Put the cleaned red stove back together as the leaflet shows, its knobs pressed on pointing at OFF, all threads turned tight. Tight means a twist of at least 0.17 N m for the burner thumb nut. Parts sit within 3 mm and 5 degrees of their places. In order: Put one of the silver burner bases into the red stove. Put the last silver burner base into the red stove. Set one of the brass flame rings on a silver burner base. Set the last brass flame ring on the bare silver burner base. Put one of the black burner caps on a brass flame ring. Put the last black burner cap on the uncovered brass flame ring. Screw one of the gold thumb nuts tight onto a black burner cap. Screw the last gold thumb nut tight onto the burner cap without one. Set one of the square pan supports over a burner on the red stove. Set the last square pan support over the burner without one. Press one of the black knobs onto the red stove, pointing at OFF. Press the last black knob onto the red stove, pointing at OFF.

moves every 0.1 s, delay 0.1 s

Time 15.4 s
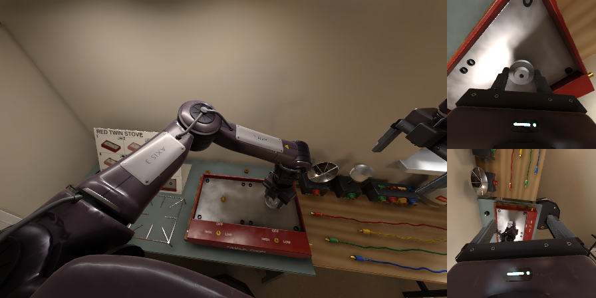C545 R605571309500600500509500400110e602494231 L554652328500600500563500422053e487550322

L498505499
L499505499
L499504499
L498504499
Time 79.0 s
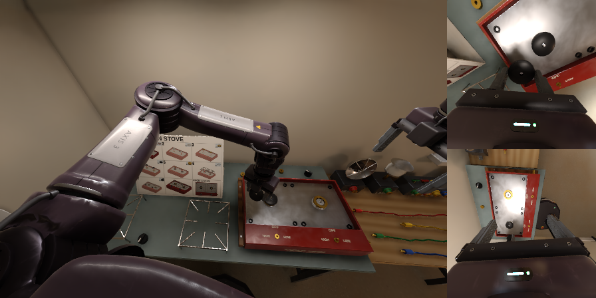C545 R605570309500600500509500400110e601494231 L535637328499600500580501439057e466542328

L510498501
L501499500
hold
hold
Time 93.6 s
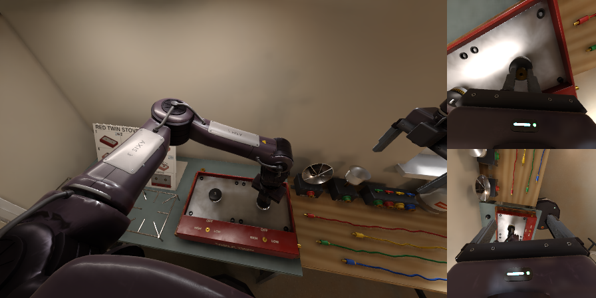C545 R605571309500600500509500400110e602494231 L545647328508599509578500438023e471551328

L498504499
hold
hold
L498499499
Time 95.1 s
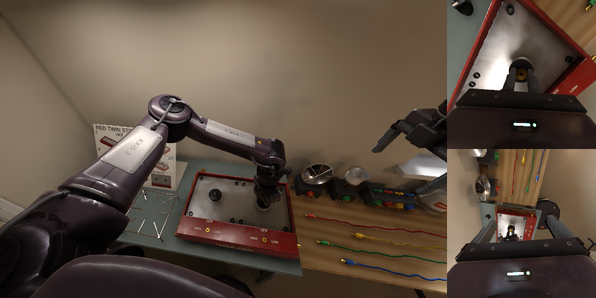C545 R605571308500600500509500400110e602494231 L545650328512599504536500407023e469549328

L497499501501544500500e507489497
L498499501501544500500
L498499501501544500500
L498499502501544500500e516487493
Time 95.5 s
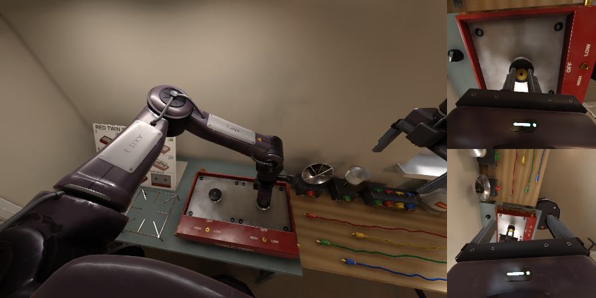C545 R605571309500600500509500400110e602494232 L545649328512599495462500407023e471543327

L498499502501544500500
L498499502501543500500
L499499503501543500500e517497493
L499499503501544499500e517500493
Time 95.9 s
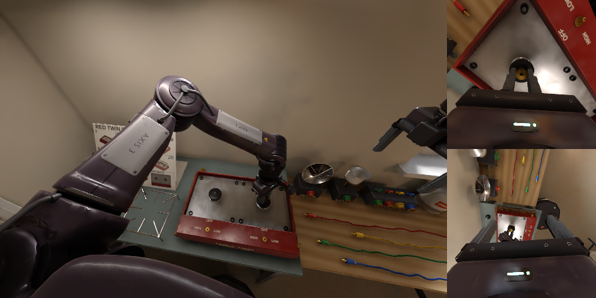C545 R605570309500600500509500400110e601494232 L545649328506599489413500450023e478538325

L499499503501544499500e514501494
L500499503501544499500e516503493
L500499503501544499500e514505494
L501499503501544499500e512506495
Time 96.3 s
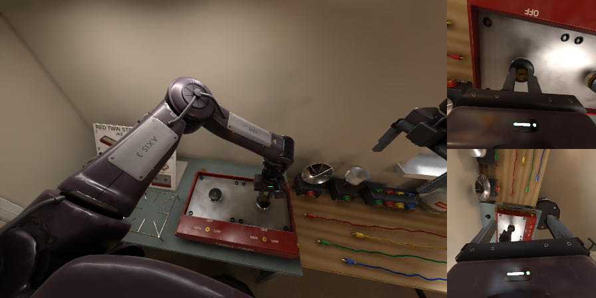C545 R605571309500600500509500400110e601494232 L545649328498599487401500515023e484538322

L501499503501544499500e511506495
L501499502501544498500e510504495
L501499502501544498500e508503496
L502499502500544499500e507502496
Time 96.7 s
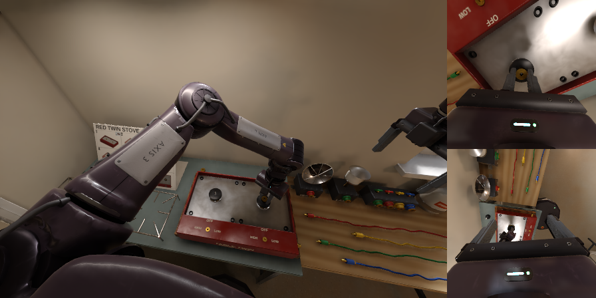C545 R605571309500600500509500400110e602494232 L545649328491599491426500568023e489540320

L502499501500544499500e506504497
L502499501500544498500e501504500
L502499500500544498500e500500500
L502499500500544498500e499497500
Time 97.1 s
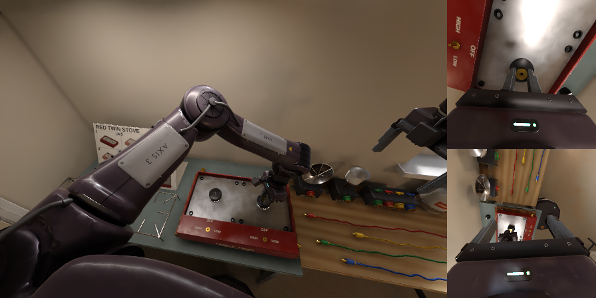C545 R605571309500600500509500400110e602494232 L545649328487599499492500600023e491541319

L502499500500544499500e499497500
L502499499500544499500e499497500
L501499499500544499500
L501499499499544499500e495496502
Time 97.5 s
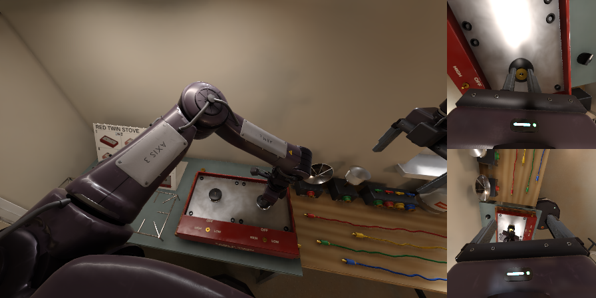C545 R605571309500600500509500400110e602494232 L545649328489599507556500583023e490539319

L501499498499544499500
L500499498499541499510
L500499498499526499509
hold
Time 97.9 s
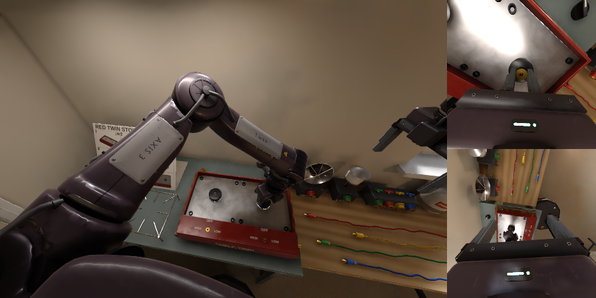C545 R605570309500600500509500400110e602494231 L545649328496599512595500532023e488534319

hold
L499499499500500500500
hold
L498500500500497500500
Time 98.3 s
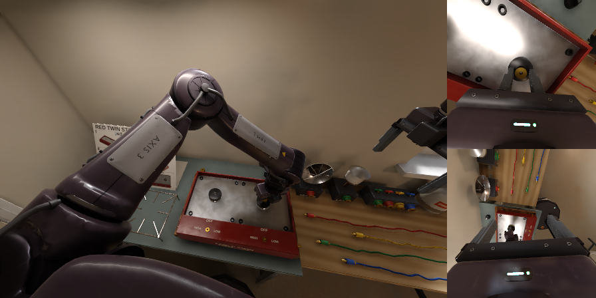C545 R605570309500600500509500400110e601494232 L545649328497599511597500524032e487533319

L498500500500481499500
L498499499499464499500
L498499499499457500500
L498499499499457500500
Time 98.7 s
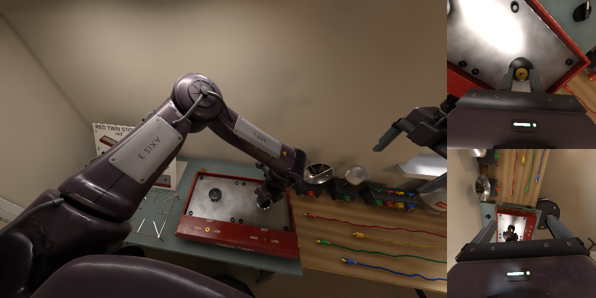C545 R605570309500600500509500400110e601494232 L545649328495599510590500543032e487536320

L498499498500457499500
L498499498500457499500
L498500499500457499500
L499500499500457499500
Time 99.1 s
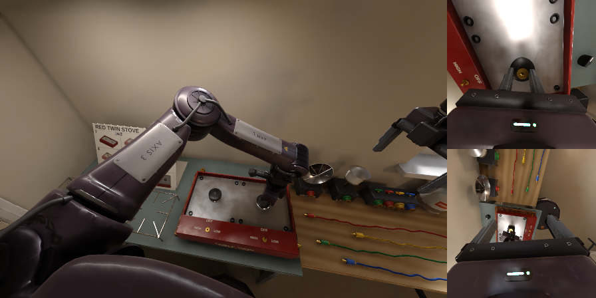C545 R605570309500600500509500400110e601494232 L545649328491600504537500593032e486543322

L499499498500457499500
L499499499500456499500
L499500499500456499500e495505504
L499500499500457499500
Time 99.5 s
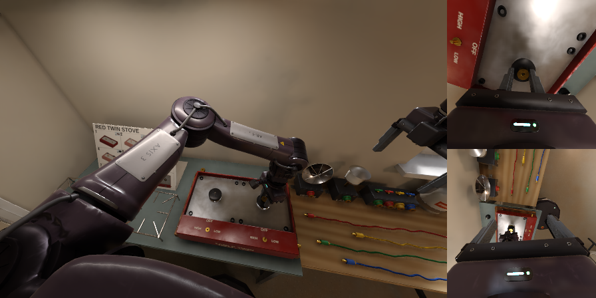C545 R605570309500600500509500400110e601494231 L545649327492600498480500598032e483549323

L499499499501457499500e494502501
L499499499501456499500
L499499499501457499500e492507504
L499500499501457500500e496503503
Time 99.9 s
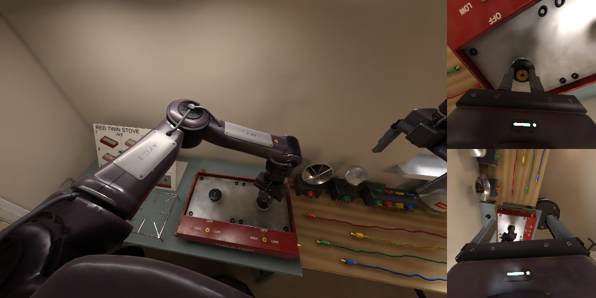C545 R605571309500600500509500400110e602494231 L545650327496600495423500564032e479551325

L500499500501456500500
L500498500501456500500e495507502
L499499500501457500500e497503502
L499499500501457500500e498502502
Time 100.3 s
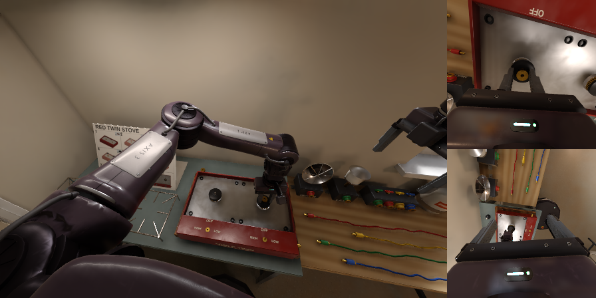C545 R605570309500600500509500400110e602494231 L545649327500600495400500494032e476553326

L499499500501457500500
L499499500500456500500e498503501
L498500500500456501500
L498499500501457501500e503500500
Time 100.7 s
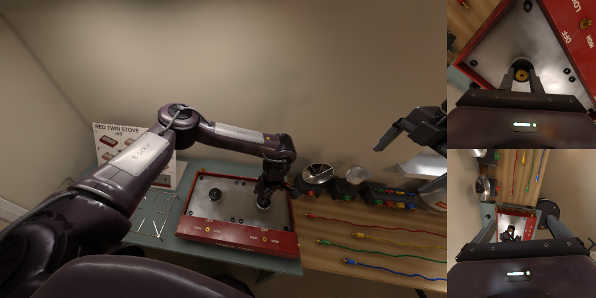C545 R605570309500600500509500400110e601494231 L545649328503600497425500434032e474554327

L498500499500457501500e502498499
L499499500500456501500e504499499
L498499500500456501500e503500499
L498499500500456501500e505498499
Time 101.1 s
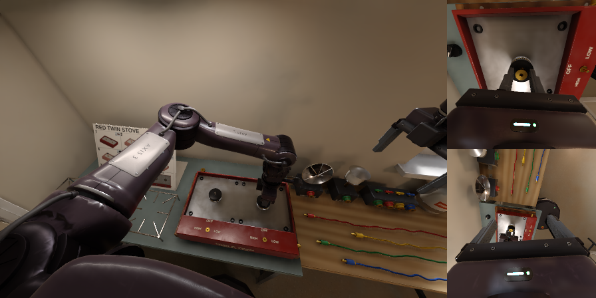C545 R605570309500600500509500400110e602494231 L545649328502600499482500402032e474553327

L498499500500456501500e504497498
L498500500500457501500e505497498
L498499500499457501500
L499499499499460500481e501508500
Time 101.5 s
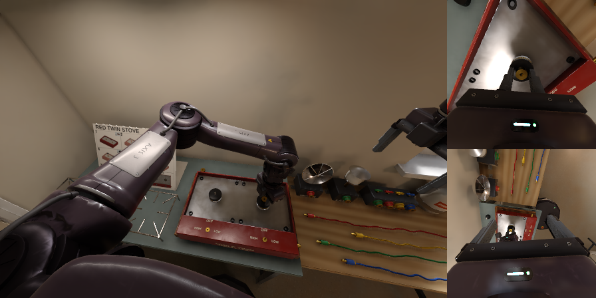C545 R605571309500600500509500400110e602494231 L545649328501600500540500408032e476552326

L498500499500475500500
L498499499500491500500
hold
L499499499
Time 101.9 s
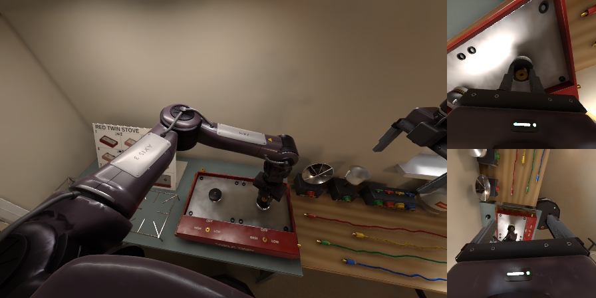C545 R605570309500600500509500400110e602494231 L545649328500600500577500436032e475554326

hold
hold
hold
L499499500500525500500
L499499500501549500500e506488499
